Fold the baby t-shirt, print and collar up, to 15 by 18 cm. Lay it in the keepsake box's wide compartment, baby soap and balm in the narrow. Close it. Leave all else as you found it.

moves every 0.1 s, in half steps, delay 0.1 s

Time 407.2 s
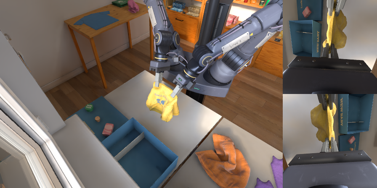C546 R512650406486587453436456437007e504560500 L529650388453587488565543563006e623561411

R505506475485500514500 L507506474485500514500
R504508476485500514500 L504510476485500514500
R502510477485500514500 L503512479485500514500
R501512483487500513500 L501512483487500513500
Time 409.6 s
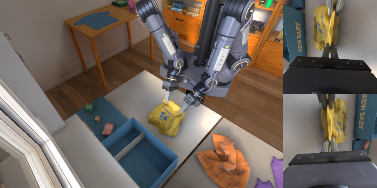C546 R526688411478583448440447440006e502573459 L543688392448583481561552559006e588564421

R518518517510500494500 L518518517506498491500
R515516516508500495500 L515516516505500492500
R514514515507500496500 L514514515505500492500
R509510511504500495500 L509510511504500495500
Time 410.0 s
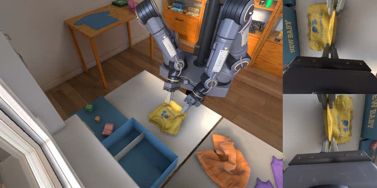C546 R529692414482587454437454438006e502575456 L546692396453587484564546562006e587565420

R506504506 L506504506
hold
hold
hold
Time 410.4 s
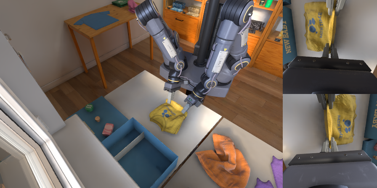C546 R530694415484588455436456437006e501576455 L547694397455588485565543563006e586566419

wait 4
R501500502500500500526 L501498502500500500527
hold
L501500502
hold
hold
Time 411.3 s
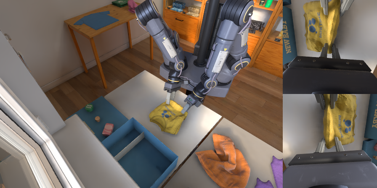C546 R530694415484588455436456437032e501576455 L547694397455588485565543563021e586566419

hold
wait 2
R501496502 L501496502
R504488507503500498500 L506488506502500496500
R506478513507502493500 L514480510507500493500
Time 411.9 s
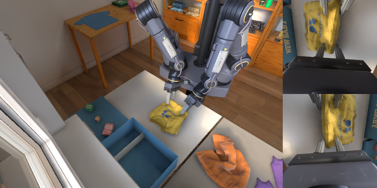C546 R530694415484588456436457437032e501576455 L548693397455588485565543563033e587566419

R507472515511502491500 L515474509510500489500
R504472514512502490500 L515474505509500487500
R503472512513502491500 L511474502509500487500
R502474511513500491500 L510474501509498487500e585514443
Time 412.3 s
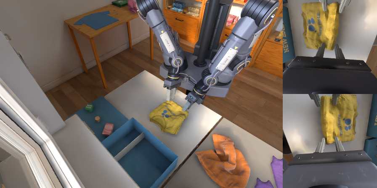C546 R531688418489592463432466435032e502570464 L550688398463592491568534565033e602563412

R501476509512500492500 L509474499507498488500e566514458
R500482507510502494500 L507480500505500490500
R500490507507500496500 L504488502
R500496504503500498500 L501496502503500498500
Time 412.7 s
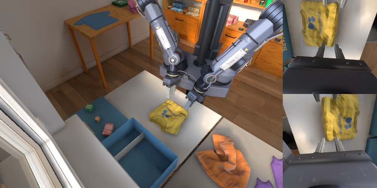C546 R531684419494595470430475433032e501567471 L552684398470595495569525567033e616565403

hold
L499500503500500500500
R501500502
hold
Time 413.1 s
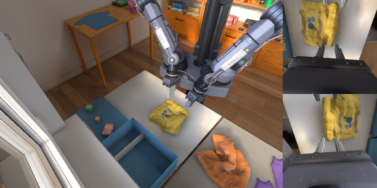C546 R531684420495596471430476433032e500567472 L552684398471596496570524568033e617566403

hold
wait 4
R482486497509500499506 L496486483502500492506
R461472494517502496500 L492472462503498482500
R439468487525502494500 L484466441505498475500
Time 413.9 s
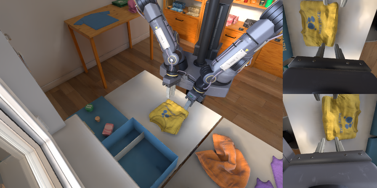C546 R530683419494596473430477432032e499567473 L552683397473596496570523568033e617566402

R430472481529502493500 L476470432506498472500
R421478470526500493500 L466478422504498473500
R421486463519500497500 L462488422503498479500
R428494463513500499500 L463494431502500484500
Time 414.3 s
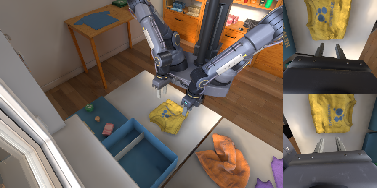C546 R513677414500600493428495430038e489572475 L546677380493600500572505569039e610572394

R443496467512500500500 L466496443500500488500
R468498483 L479498468
hold
hold
